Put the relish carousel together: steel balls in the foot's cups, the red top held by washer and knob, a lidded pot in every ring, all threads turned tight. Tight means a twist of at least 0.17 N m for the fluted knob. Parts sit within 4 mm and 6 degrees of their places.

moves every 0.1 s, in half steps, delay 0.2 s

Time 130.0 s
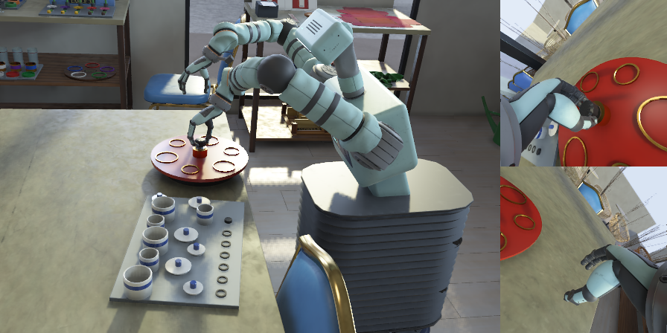C529 R469660659500600500403500476057t513504605i517574605m503574605e546621717 L479675595501600500589500545024t513480604i517442605m504444605e527602543

L503498499501598498500
L505498499500598500500e489566414
L505498499500598500500
L504498498501598498500
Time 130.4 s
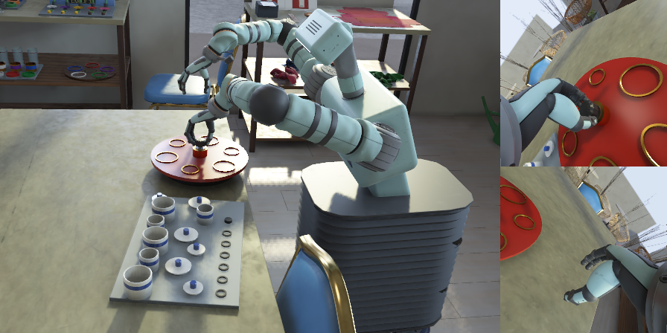C529 R469660659500600500403500476057t513504605i517574605m503574605e546621717 L479675595501600499596499472024t512479604i518442605m503444605e523612521

L504498498501596498500
L504498498501596498500
L504498498501598498500
L504498498501600498500
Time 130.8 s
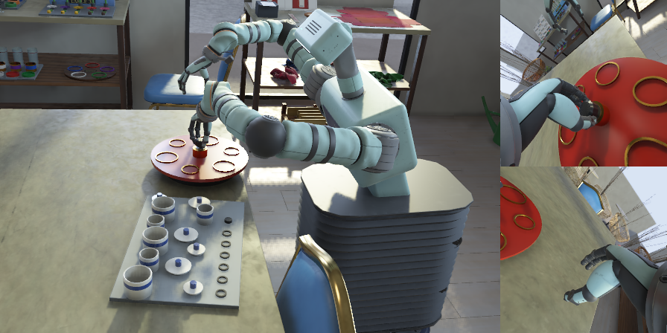C529 R469660660500600500403500476057t513504605i517574605m503574605e546621717 L479675595500600499551499414024t512479604i518442605m503443605e522626509

L504498498501598498500
L505498499501586498500
L505498499500570500500t502485496i499513497
L505498499499542502500t501493499i499506499m500503499
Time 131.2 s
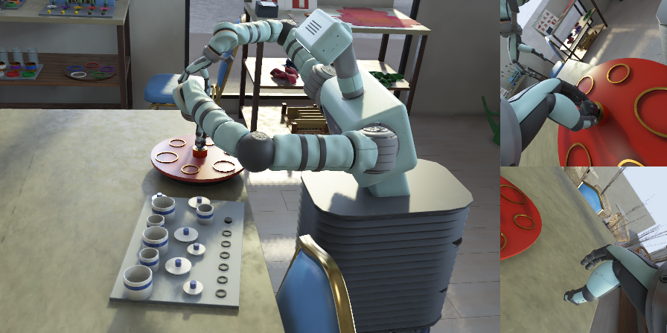C529 R469660660500600500403500476057t513504605i517574605m503574605e546621717 L479675595500600500479500402024t512479604i518442605m503443605e518639515

L504498498499510502500t501500500i500499500m500499500
L504498498498494499500t501501500
L504498498498490499500t501501500i501498500m500498500
L504498498500474500500t501502500i500498500m500498500
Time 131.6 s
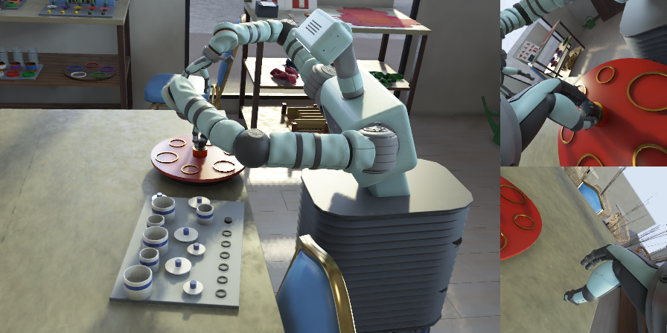C529 R469660659500600500403500476057t513504605i517574605m503574605e546621717 L479675595500600500456500410026t511481604i518441606m503442606e516641523

L504498498500454500500t501503500i500496500m500496500e507490462
L502496497499432502500t501505500i500496500m500494500
L501496498499414502500t501504500i500497500
L503496499500406500500
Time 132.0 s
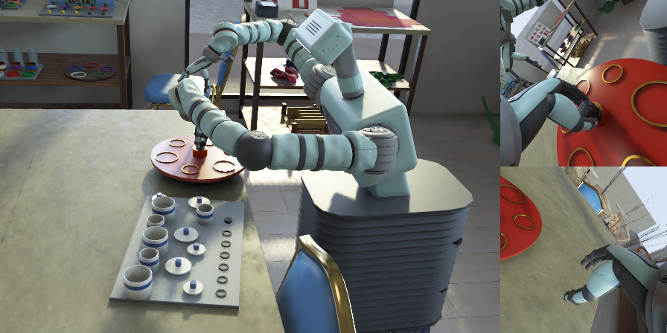C529 R469660659500600500403500476057t513504605i517574605m503574605e546621717 L479675595500600499482499402032t512483604i518437606m503439606e517640518

L503496499500404500500
L503496499502404501500i499500500
L503496499502404501500
L503494499502402501500
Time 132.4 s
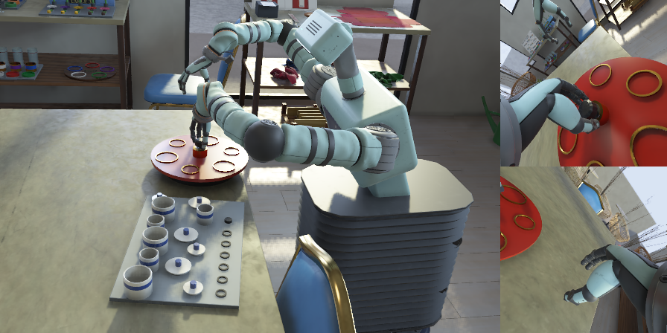C529 R469660659500600500403500476057t513504605i517574605m503574605e546621717 L479675595500600498551498414038t513486604i518435606m503435606e521629509

L503496499500402500500
L503496499500402500500
L500496500500402500500
L500496500499402502500
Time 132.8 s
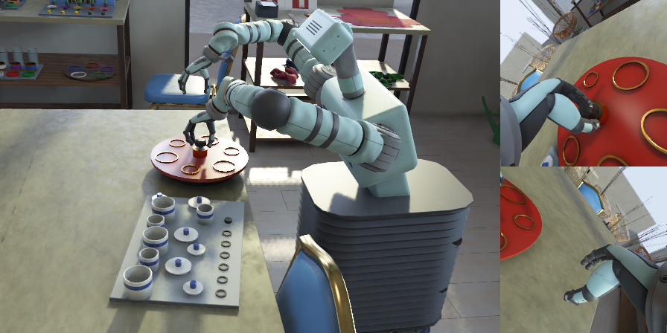C529 R469660659500600500403500476057t513504605i517574605m503574605e546621717 L480675595501600500596499472039t513486604i517435606m503435606e524614517

L503494499499402502500
L503494499500402500500
L503496499498402499500t500499500i500502500m500502500
L504496500498418499500t500495500i500506500m500506500
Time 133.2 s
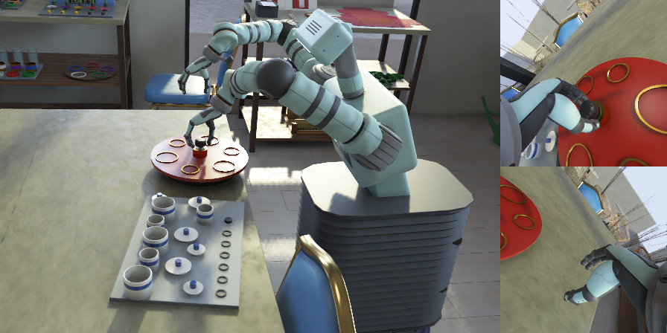C529 R469660660500600500403500476057t513504605i517574605m503574605e546621717 L479675595500600501589499545039t513486604i517435606m503435606e526603538

L506496501500438500500
L504498500500460500500t500495500i500506500m500506500
L503498499498480499500t500496500i500506500m500506500
Lt500499500i500501500m500506500
